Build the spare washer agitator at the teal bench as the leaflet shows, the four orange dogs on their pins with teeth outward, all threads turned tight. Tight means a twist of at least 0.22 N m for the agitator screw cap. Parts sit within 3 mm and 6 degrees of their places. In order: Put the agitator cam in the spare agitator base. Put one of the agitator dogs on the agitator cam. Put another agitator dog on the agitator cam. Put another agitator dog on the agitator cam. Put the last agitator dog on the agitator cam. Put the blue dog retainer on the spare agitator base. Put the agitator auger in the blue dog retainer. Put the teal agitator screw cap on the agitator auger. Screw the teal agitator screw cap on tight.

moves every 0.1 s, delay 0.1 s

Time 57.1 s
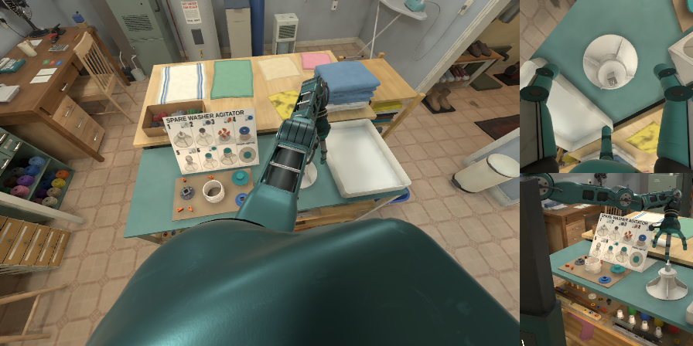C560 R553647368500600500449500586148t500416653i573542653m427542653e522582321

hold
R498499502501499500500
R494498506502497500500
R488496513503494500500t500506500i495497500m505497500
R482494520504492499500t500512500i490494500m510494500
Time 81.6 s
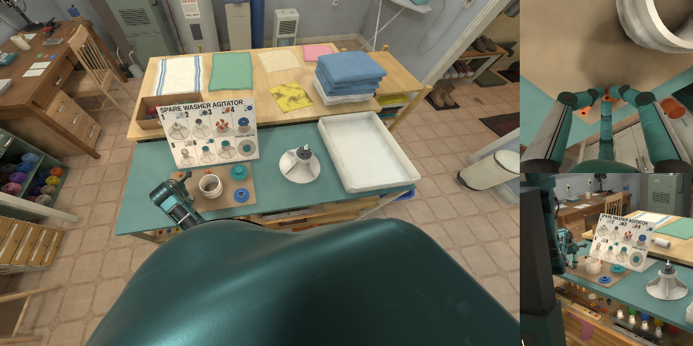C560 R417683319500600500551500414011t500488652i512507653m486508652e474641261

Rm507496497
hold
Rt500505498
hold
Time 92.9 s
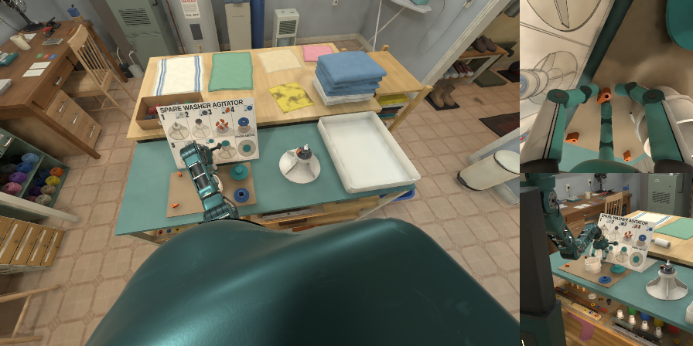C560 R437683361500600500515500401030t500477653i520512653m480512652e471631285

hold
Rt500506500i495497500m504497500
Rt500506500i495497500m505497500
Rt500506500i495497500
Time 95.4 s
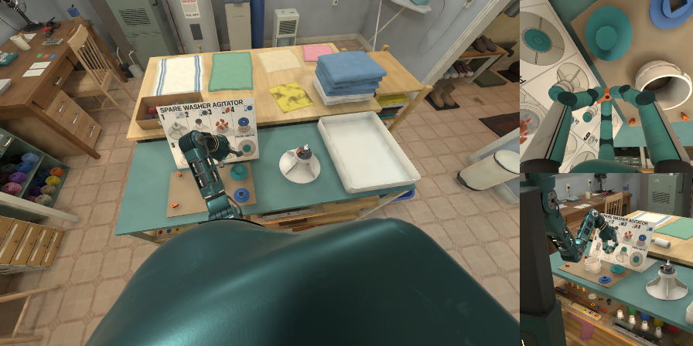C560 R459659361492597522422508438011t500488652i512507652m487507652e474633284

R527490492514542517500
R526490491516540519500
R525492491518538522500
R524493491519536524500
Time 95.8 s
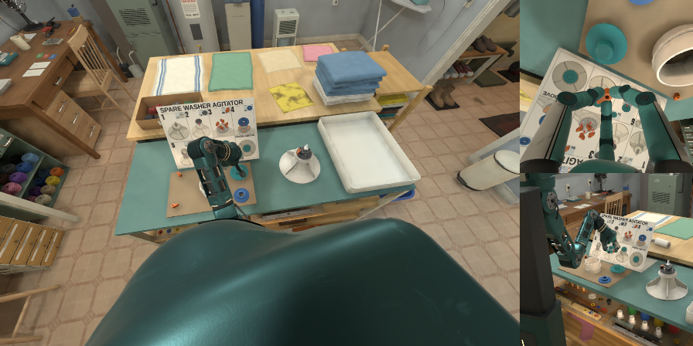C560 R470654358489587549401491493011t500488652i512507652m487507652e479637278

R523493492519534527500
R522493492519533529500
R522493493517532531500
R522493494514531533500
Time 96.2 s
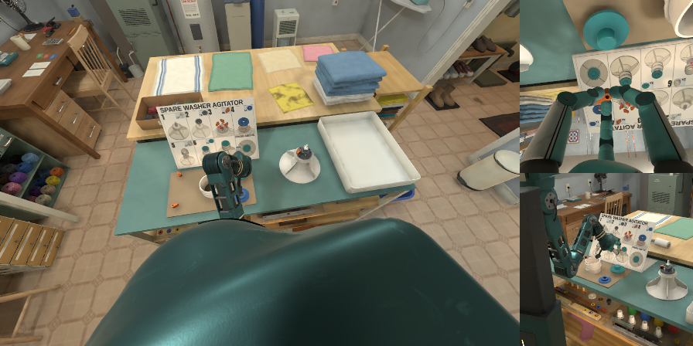C560 R479650355489565576419450531011t500488652i512507652m487507652e486642267

R523493496511530535500
R523493498508529537500
R523493501506527539500
R524493502503527539500
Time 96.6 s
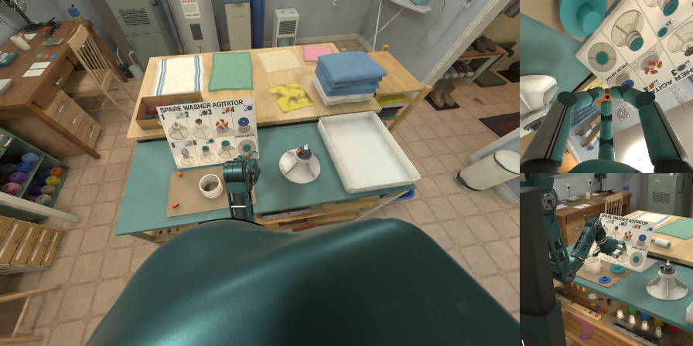C560 R489647354496548587472415545011t500488652i512507652m487507652e492644260

R524493505501527539500
R523493507499527539500
R523494510496527539500
R523493511493527539500
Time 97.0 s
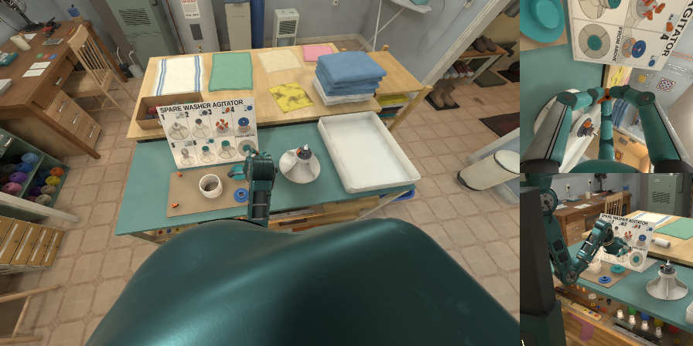C560 R500644357505549587546422541011t500488652i512507652m487507652e497643263

R523494513490528537500m506496497
R524494514487529535500
R523494515483530532500
R523495515480531530500
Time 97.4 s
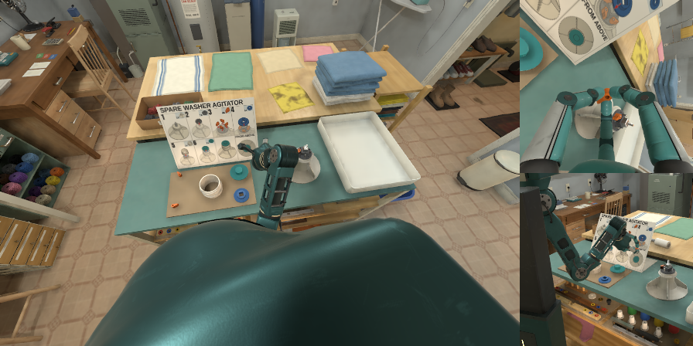C560 R509642362509564576587457525011t500488652i512507652m487507652e502640272

R523495516479533528500
R525496516478535526500
R526496516479536523500
R527497515481538520500
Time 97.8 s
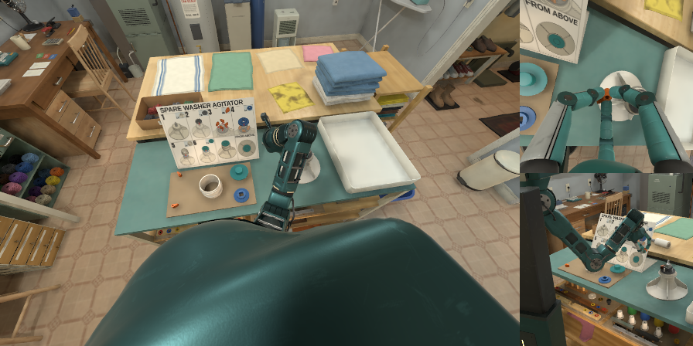C560 R520641368509590543598500480011t500488652i512507652m487507652e513629291

R528497515483540518500
R530498515485542516500m506495497
R532499514486544513500m506495497
R534501513487545510500m506495497
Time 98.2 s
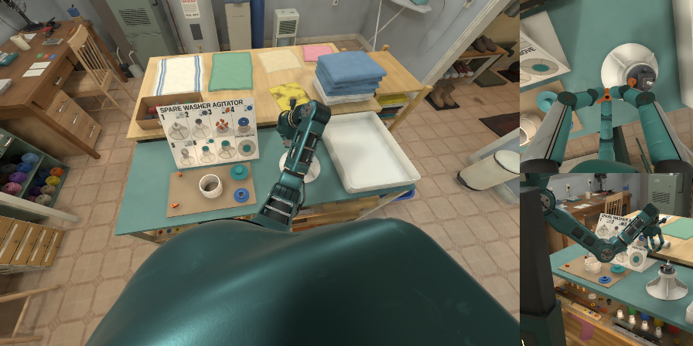C560 R531640373504598520573510433011t500488652i512507652m487507652e518622298

R535503512489544507500i494495496m506495496
R535506511491542505500i494495496m506495496
R532510508494537503500i494495497m506495497
R528513506497531501500i494495497m506495497
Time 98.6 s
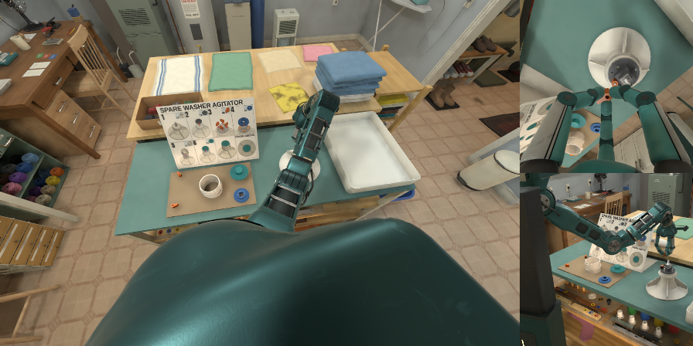C560 R545642378499600502520502402011t500488652i512507652m487507652e523613304

R520517503499522499500i494495497m506495497
R513519502500514499500i494495497m506495497
R506517500i494495497m506495497
R502513500500502499500i494495497m506495497
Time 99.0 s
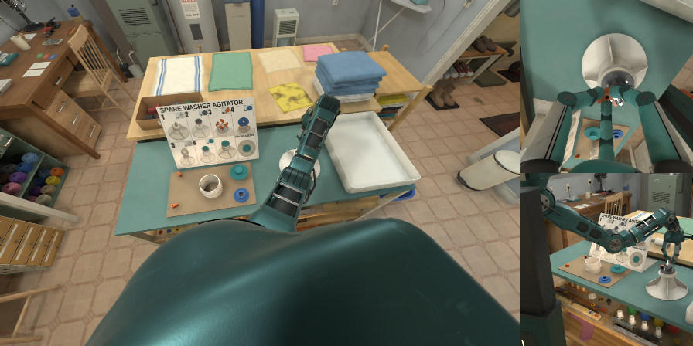C560 R552649379498600500491500400011t500488652i512507652m487507652e524612305

R500507500i494495496m506495497
Ri494495496m506495497
Ri494495496m506495496
Ri494495497m506495497
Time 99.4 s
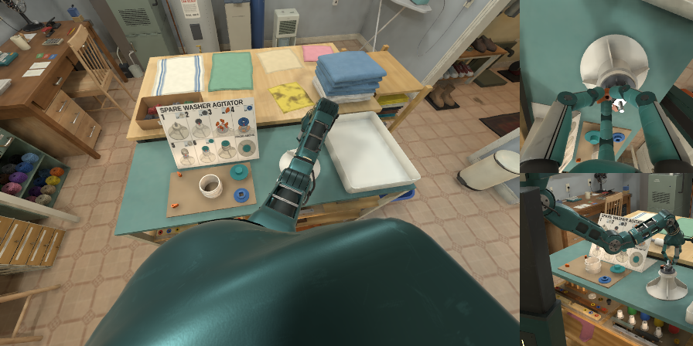C560 R552651379499600500491500400011t500488652i512507652m487507652e524612305

Ri494495497m506495497
Ri494495497m506495497
Ri494495497m506495497
Ri494495497m506495497
Ri494495497m506495497
Ri494495496m506495496
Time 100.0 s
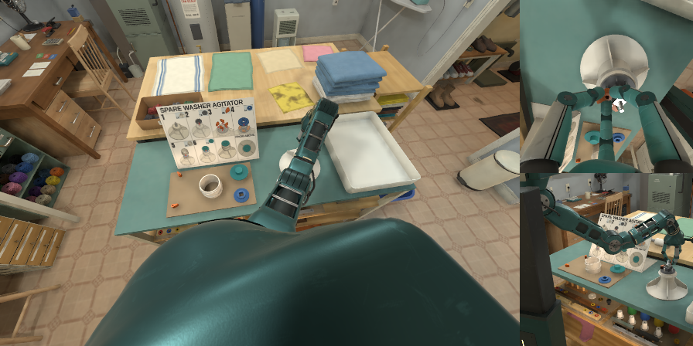C560 R552651379499600500491500400011t500488652i512507652m487507652e524612305

Ri494495496m506495496
R500501500i494495496m506495496
R500502500501501501500i494495497m506495497
R500503500i494495497m506495497
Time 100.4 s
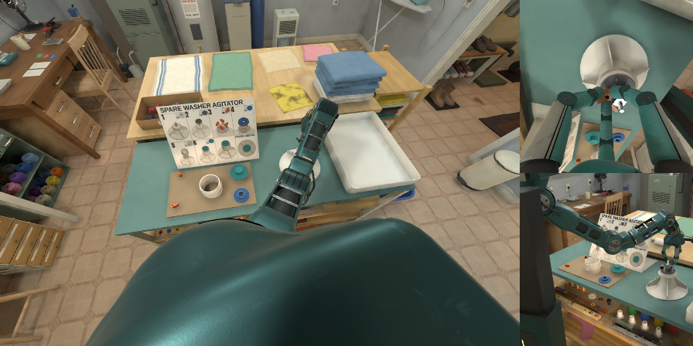C560 R552652379499600500491500400011t500488652i512507652m487507652e524612305

R500504500500499501500i494495497m506495497
R500504500500495500500i494495497m506495497
R500503500500492500500i494495497m506495497
Ri494495497m506495497
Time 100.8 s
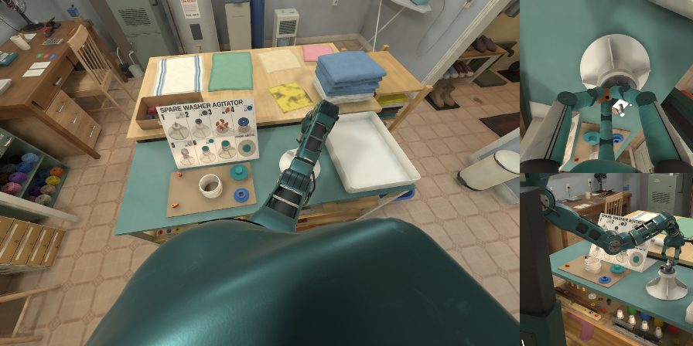C560 R552653379498600501495500400011t500488652i512507652m487507652e524612304

R500501500i494495497m506495497
Ri494495497m506495497
Ri494495497m506495497
Ri494495497m506495497
